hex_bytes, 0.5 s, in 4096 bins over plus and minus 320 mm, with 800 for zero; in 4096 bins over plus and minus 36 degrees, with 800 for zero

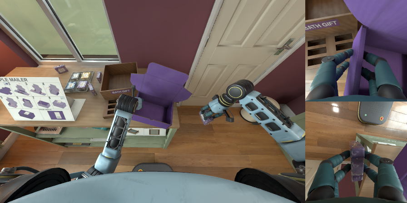R 309 515 271, -14 99 1, -98 -13 -16, 20, tips 19 -18 130, 19 18 131, -19 18 131, -19 -18 131. L -98 513 353, 0 82 58, 100 2 -3, 4, tips 18 8 129, 19 -12 130, -19 -25 133, -19 -1 128. Base. Head 0 54. Camera 1476, 0 81 58, 100 0 0

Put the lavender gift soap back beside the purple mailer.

800800800800800800F448008008008008008008008008008008008009759C392B8127F278CFFF800800800800800800800800800800800800800800800800800
